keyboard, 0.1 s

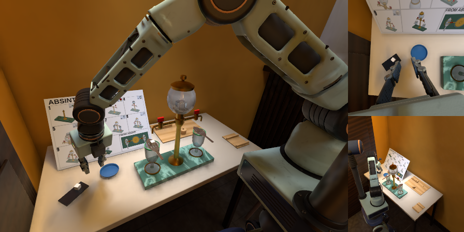R -257 425 415, -24 93 26, 71 -1 71, 37. Base. Camera 535, 3 46 89, 100 -6 0

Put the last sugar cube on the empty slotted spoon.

> a15 f10 s5 q8
